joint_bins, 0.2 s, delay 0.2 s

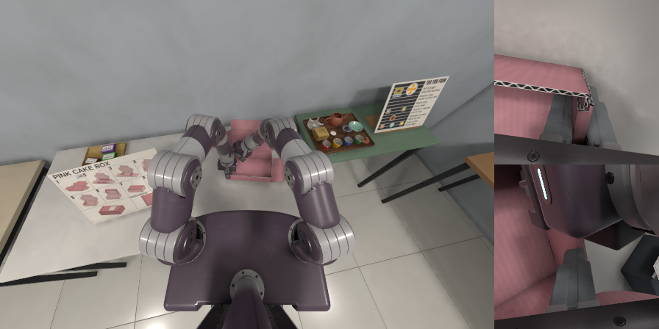R joints -17 62 27 61 71 38 -39, 514 83 78, 5 62 -78, 7 78 62, 0. L joints -13 50 39 74 -5 19 13, 433 106 22, -3 3 -100, 8 100 3, 14. Torso joints 782. Base. Head 0 60. Camera 5 -1 862, 50 0 -86, 0 -100 0

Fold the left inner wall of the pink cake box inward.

128 129 128 127 128 128 128 1 128 127 128 129 128 128 128 72 128 128 128 128 128 128
